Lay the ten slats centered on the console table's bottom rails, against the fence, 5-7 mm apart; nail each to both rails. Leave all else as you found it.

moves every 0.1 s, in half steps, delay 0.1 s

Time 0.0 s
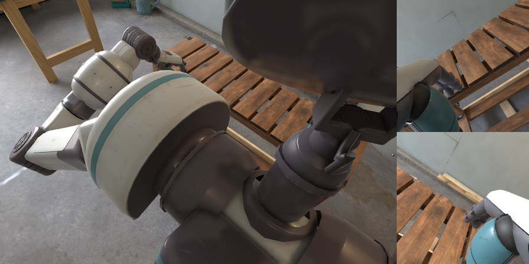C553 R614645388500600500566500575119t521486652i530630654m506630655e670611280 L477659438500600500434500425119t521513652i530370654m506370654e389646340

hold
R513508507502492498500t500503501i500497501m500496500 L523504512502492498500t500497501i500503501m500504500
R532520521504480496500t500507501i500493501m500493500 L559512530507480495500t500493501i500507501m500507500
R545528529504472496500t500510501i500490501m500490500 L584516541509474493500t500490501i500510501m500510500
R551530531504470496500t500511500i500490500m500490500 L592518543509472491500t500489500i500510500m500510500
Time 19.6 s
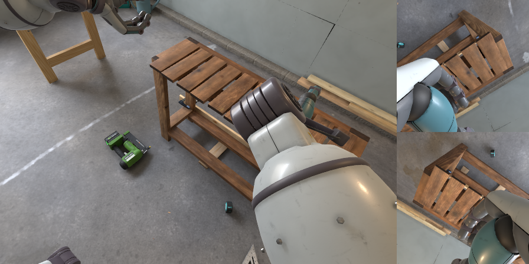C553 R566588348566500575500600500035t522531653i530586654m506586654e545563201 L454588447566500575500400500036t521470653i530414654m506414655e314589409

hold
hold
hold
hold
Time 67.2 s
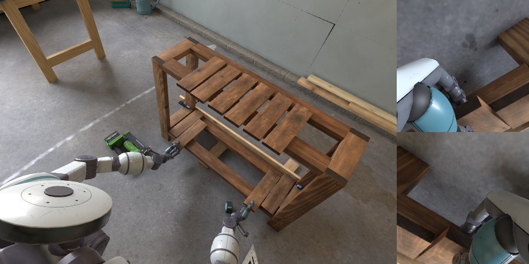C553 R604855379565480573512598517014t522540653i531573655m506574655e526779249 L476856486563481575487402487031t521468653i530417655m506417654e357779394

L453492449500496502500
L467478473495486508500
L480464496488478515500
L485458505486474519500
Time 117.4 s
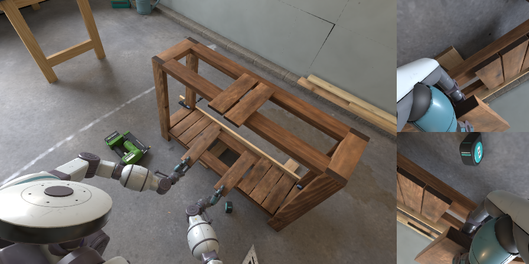C553 R555829393561462569525592529013t522539653i531572654m506573654e533772253 L500829441560461570474408471014t522462653i529428654m506428654e361778396

R545566551496498504500 L545566551498502504500
R540556546496500504500 L540554544498500504500
R534546540496500504500 L534546538496500504500
R532540537496500504500e482502557 L532540537496500504500
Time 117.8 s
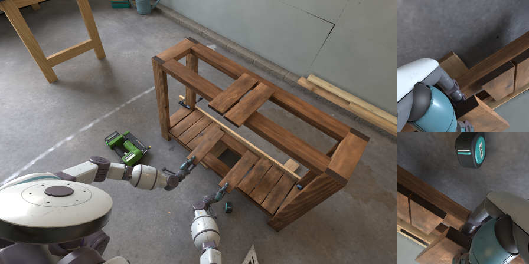C553 R564843404562465570522594526013t521539653i531572654m506573654e527776266 L509843451561464571476407473014t522462653i529428654m506428654e375781393

R529538535 L531536535498500504500
R518522522 L520522520t501468487i500516494
hold
R502496500500500500500 L500496500
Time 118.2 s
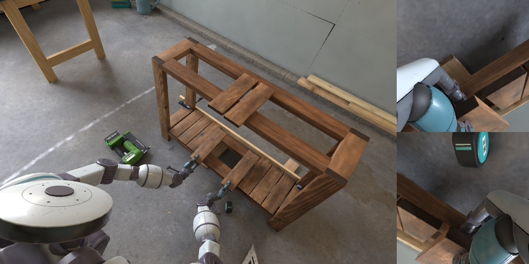C553 R569850410563468571521595525013t521539653i531572654m506573654e523776276 L514850457562467571479406475013t521461653i530428654m506428654e385781390

hold
R500498500
hold
R500494498 L502494500
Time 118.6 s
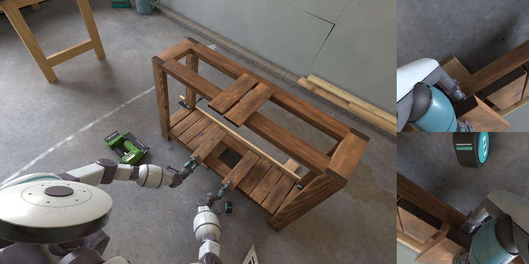C553 R569849410563468571521595524013t521539653i531572654m506573654e523776276 L514850457562468571479405476013t521461653i530428654m506427654e385781390

L502494500
R500496500
Rt502532487 L500496500502500498500
R500498500502500496500
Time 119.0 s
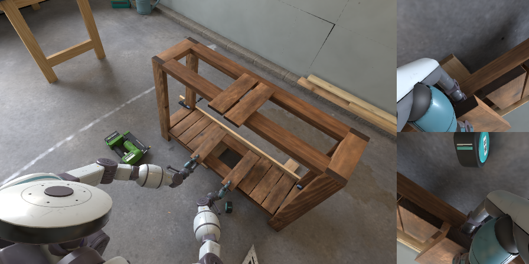C553 R569849410563468571521595524013t521539653i531572654m506573654e523776275 L514849457562468571479405476013t521461653i530428654m506427654e385781391

L500498500
R498500500498500502500 L498504500500500502500
R498502500491500509500 L498512498493502507500e499490512
R500504500486500515500 L496516500489504511500
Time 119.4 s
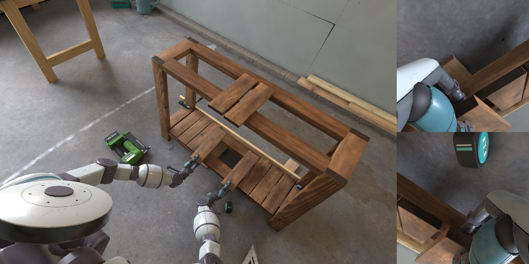C553 R569850410563470572519596522013t522539653i531572654m506573654e523776275 L514850457563470572480405477013t521461653i530428654m506427654e385781391

R500504500486498517500 L496518502487504513500
R500506502486498515500 L496520500489502511500
R502508500487500511500 L498516500
R500512500487500511500 L500510500
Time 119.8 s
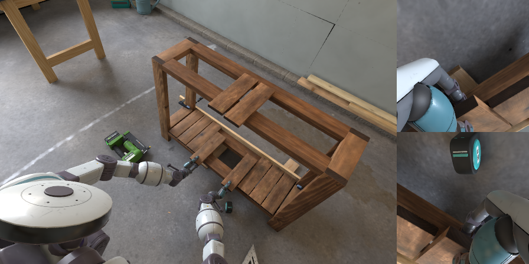C553 R569852410565486575508599511013t522539653i531572654m506573654e528772274 L513855457566482573488402486013t521461653i530428654m506427654e384778394

R500514500487500511500
R500508502491500509500
hold
R500500500
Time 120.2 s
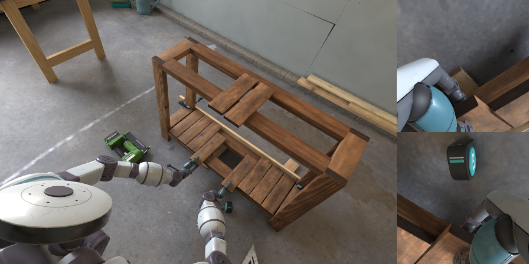C553 R569855410566497575501600504013t522540653i531573655m506574655e530769276 L513856457566482573488402486013t521461653i530428654m506427654e385778393

R500502500498500500500t503530489
hold
R500502500500500500500
hold
L500500500
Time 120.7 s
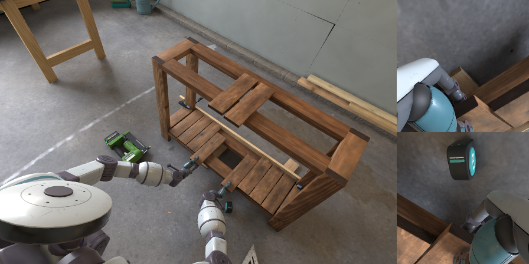C553 R569855410566498575500600503013t522540653i531573655m506574655e530769277 L513856457566482573489402486013t521461653i530428654m506427654e385778394

hold
L500500500t501469488i499515495m501510496
hold
L500500500
hold
L500500500500500500500t501476492i500511496m500507497
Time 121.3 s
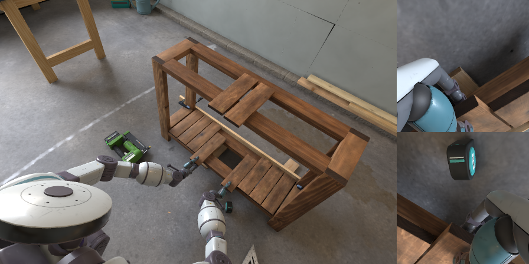C553 R569855410566498575500600503013t522540653i531573655m506574655e530769277 L513856457566482573488402486013t521461653i530428654m506427654e385779393

Lt500491498i500504499m500503499
Lt500501500i500499500m500499500
hold
Li500499500m500499500
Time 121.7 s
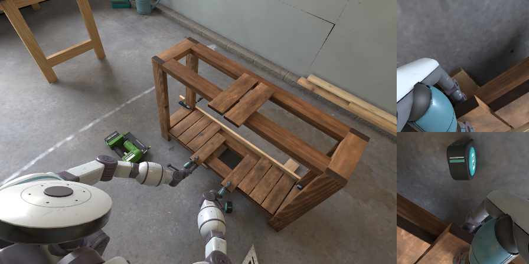C553 R569855410566498575500600503013t522540653i531573655m506574655e530769277 L513856457566482573489402486017t521463654i530426655m506426654e385778394

Lt500500499i500499500m500499500
Lt500502500i500497500m500497500
Lt500505500i500492500m500492500
Rt504530488i498481493m500489496 L500502500t500506500i500492500m500492500
Lt500502500
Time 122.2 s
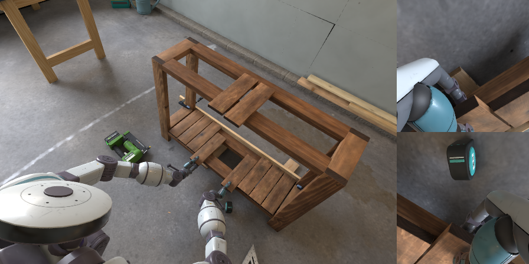C553 R569855410566498575500600503013t522540653i531573655m506574655e530769277 L513856457566482573489402486023t521466653i530422655m506422654e385778393

Li500498500
hold
hold
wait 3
L496500498
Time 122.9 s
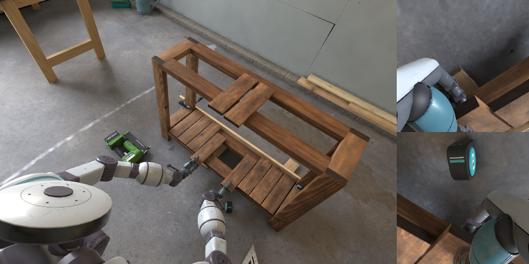C553 R569855410566498575500600503013t521540653i530573655m505574655e530769277 L513856457566482573488402486031t521468653i530417655m506417654e385779393

L480500478
L462500458
L451502443
L451498445500500500500
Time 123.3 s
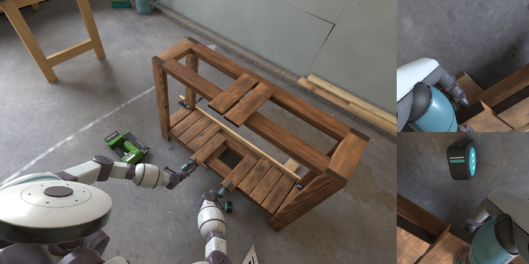C553 R569855410566498575500600503013t521540653i530573655m505574655e530769277 L508856451566482573489402486031t521468653i530417655m506417654e380779394

L465488464498492504500
L483478492493482507500
L492474501491480511500
L492472503491478511500
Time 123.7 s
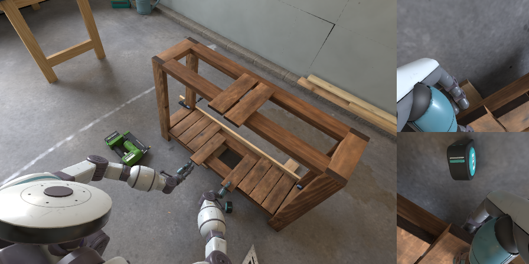C553 R569855410566498575500600503013t521540653i530573655m505574655e530769277 L501854445562486577493401488031t521468653i530417655m506416654e372780394

L491472505491478511500
L493474505491480509500
L498484504493486505500
hold
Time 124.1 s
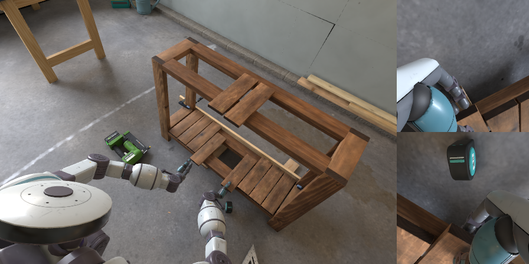C553 R569855410566498575500600503013t521540653i530573655m505574655e530769277 L498849446551497586502400495031t521468653i530417655m506416654e374778396

hold
hold
L511500507498500498500
L521502514496500498500
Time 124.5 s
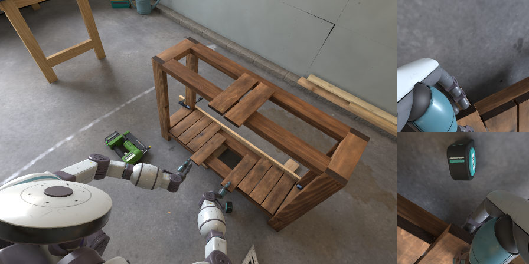C553 R569855410566498575500600503013t521540653i530573655m505574655e530769277 L498848446549498587503400496031t521468653i530417655m506416654e375778395

L519502514498500498500
L511500509e512494505
L513500515
L520500524
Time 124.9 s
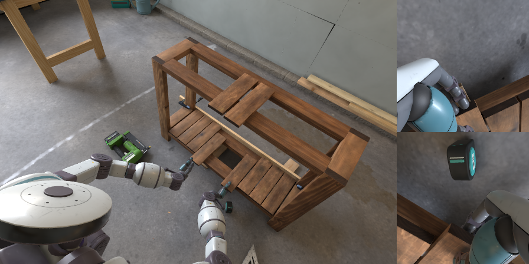C553 R569855410566498575500600503013t521540653i530573655m505574655e530769277 L502848449549499587501400498031t521468653i530417655m506417654e378778396

L525500527498500500500
L525500527
L525500527498500498500m499500500
L523500526
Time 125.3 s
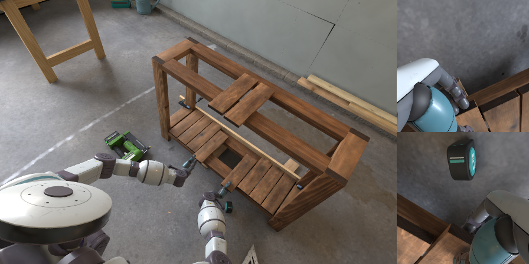C553 R569855410566498575500600503013t521540653i530573655m505574655e530769277 L507848455549499587501400498031t521468653i530417655m506417654e383776396

L515500516
hold
Lm500500501
Rm501489495
L500502502
L505502507m501500500
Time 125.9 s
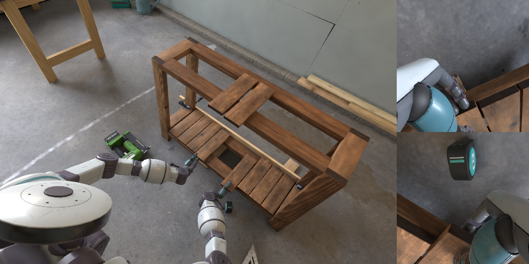C553 R569855410566498575500600503013t521540653i530573655m505574655e530769277 L510848457549499587500400499031t521468653i530417655m505417655e387776396

L509502511
L507500509
Lm500499500
hold
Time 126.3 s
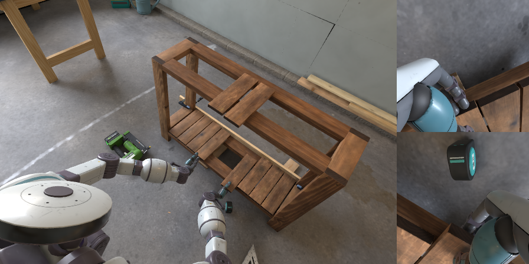C553 R569855410566498575500600503013t521540653i530573655m506574655e530769277 L511849459549499587500400499030t521468653i530417655m506417655e388775396

hold
L500502496
L499502492498500498500
L505502486491500491500
L511502487487500485500
L513500495491500489500
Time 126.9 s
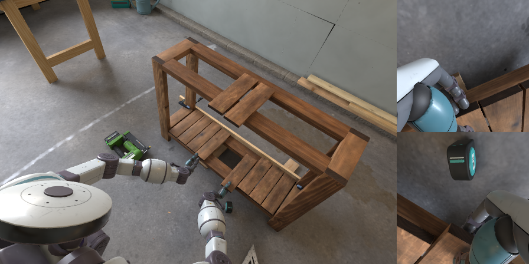C553 R569855410566498575500600503013t521540653i530573655m506574655e530769277 L511849458549500587499400500031t521468653i530417655m506417655e387776396

L508502503
L509500507498500498500
L509502509
L509500509
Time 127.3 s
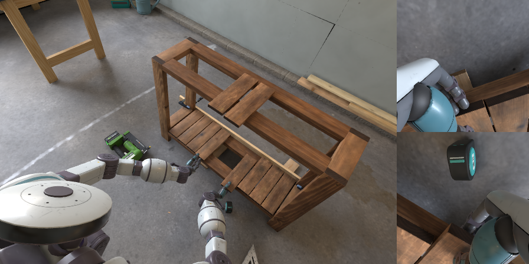C553 R569855410566498575500600503013t521540653i530573655m506574655e530769277 L513849457548501587492400506031t521468653i530417655m506417655e388776395

L508500505
L506498505
Lm499499501
Lm499498501
L504498504
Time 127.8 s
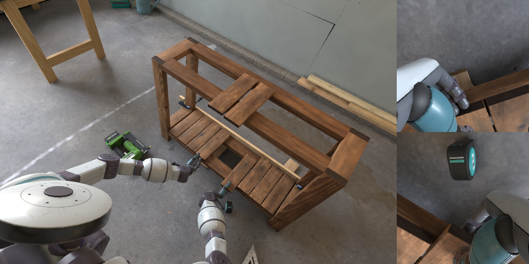C553 R569855410566498575500600503013t521540653i530573655m506574655e530769277 L514849458549502587492401506030t521468653i530417655m506418654e389776395

R500502500500500502500t504523492i499486495m501491496
Rt501508498i500495499m500497499 Lm500497502
Rt500499500i500501500m500501500
hold
R500500500i500501500m500501500
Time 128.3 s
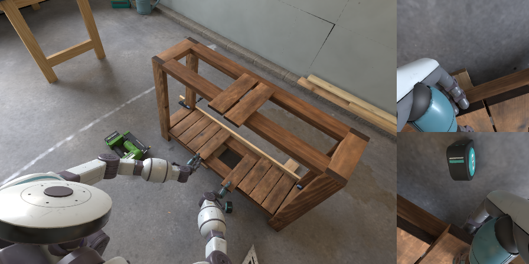C553 R569855410566498575500600502015t521539653i530573655m506574655e530768277 L515849458549502587492401506030t521468653i530417655m506418654e389776395

Rt500500499i500501500m500501500 Lm500496502
Rt500498500i500503500m500503500
Rt500494500i500508500m500508500 Lm500496503
Rt501493500i500508499m500508499
Rt501496500m500505499 Lm499495503
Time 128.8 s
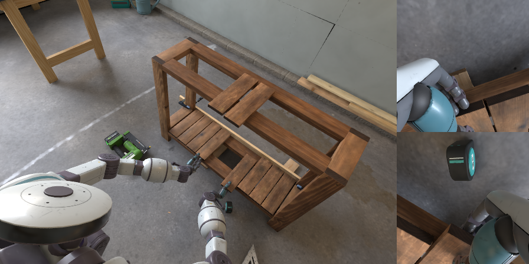C553 R569855410566498575499600503023t521535653i530578655m506579655e530768277 L515849458549502587492401507030t521468653i530417655m506418654e389776395

Rt501500500i500502500
Rt500502500
Lm500494503
hold
R500500500498500500500 Lm500493503
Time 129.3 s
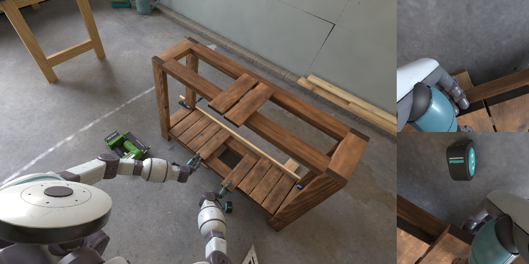C553 R569855410566498575499600503031t522532653i530583655m506583654e530768277 L514849458549502587492401507030t521468653i530417655m506418654e389776395

R500498500494500503500
R498496496489500509500
R484494480487500513500
R466494460487500513500 Lm499492502
